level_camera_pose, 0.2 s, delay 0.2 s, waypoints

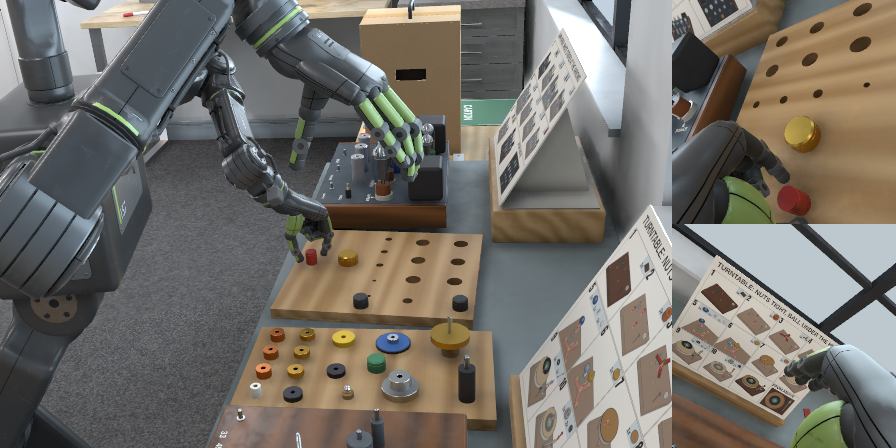R -3 283 750, 0 100 0, 97 0 -23, 96, tips 15 -12 123, 21 106 124, 4 106 125, -13 107 122, -28 104 102. L -96 694 1359, 1 100 -1, -92 1 -40, 20, tips 15 -22 124, 15 -71 126, 7 -44 74, -10 -40 66, -22 -39 59. Base. Camera 735, -3 42 91, 100 7 0
R499571438500600500597500477096t500500500i500500500m500500500r500500500l500500500 L476674590501600499408501460020t500500500i500500500m500500500r500500500l500500500 B500500500

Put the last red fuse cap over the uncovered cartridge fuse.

L476673590501600499408501460007t500492500i501512499m500501499r500501499l500500499
